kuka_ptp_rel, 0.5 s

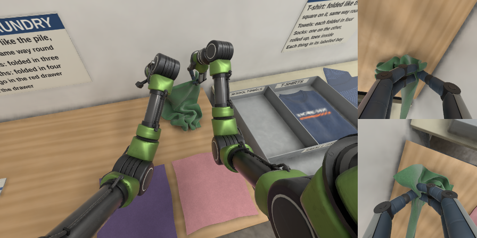R joints 9 37 97 24 -86 153, 718 -263 1000, 21 4 -98, -88 -43 -21, 0, tips 0 -8 142, 12 7 144, -12 9 145. L joints -33 43 85 -38 -89 -138, 678 -66 1000, 21 3 -98, 91 35 21, 0, tips 0 7 142, 12 -8 144, -12 -8 144. Torso joints 536. Base. Head -15 52. Camera 108 -21 1535, 59 -16 -79, -26 -97 0

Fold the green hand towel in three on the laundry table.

R: PTP_REL {A1 -2.30, A2 0.08, A3 16.47, A4 -8.25, A5 -4.61, A6 10.16}
L: PTP_REL {A1 2.06, A2 0.14, A3 14.15, A4 5.68, A5 1.76, A6 -15.02}
L: SET_index({index_x 0.0, index_y 1.2, index_z 0.3})
